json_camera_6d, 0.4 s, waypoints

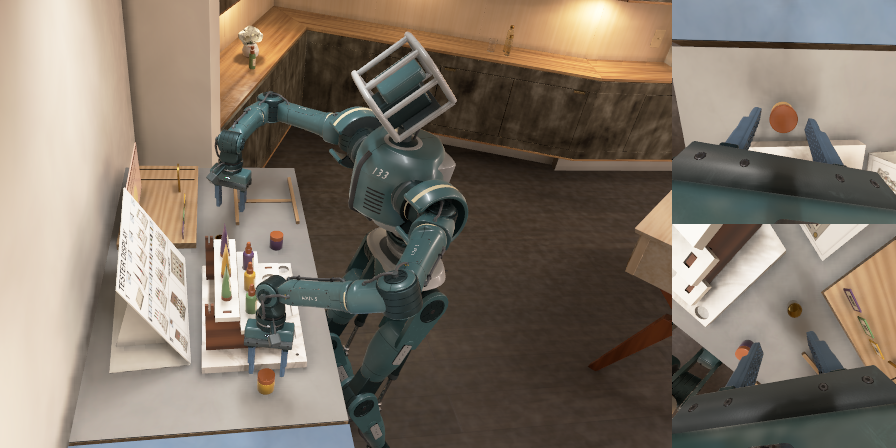R -312 -58 1829, -10 81 57, -96 -23 16, 62. L -164 344 1464, -10 93 36, -99 -11 -1, 62. Base. Camera 1188, 10 -81 -58
{"right": {"position": [-0.312, -0.058, 1.829], "rotation": [-0.258, 0.535, -0.805, -0.961, -0.229, 0.156], "gripper": 0.062}, "left": {"position": [-0.164, 0.344, 1.464], "rotation": [-0.027, 0.362, -0.932, -0.994, -0.106, -0.012], "gripper": 0.062}, "base": [0.000, 0.000, 0.000]}

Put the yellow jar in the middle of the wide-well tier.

{"right": {"position": [-0.313, -0.057, 1.828], "rotation": [-0.260, 0.534, -0.804, -0.960, -0.230, 0.157], "gripper": 0.062}, "left": {"position": [-0.169, 0.377, 1.486], "rotation": [-0.034, 0.364, -0.931, -0.993, -0.117, -0.010], "gripper": 0.062}, "base": [0.000, 0.000, 0.000]}
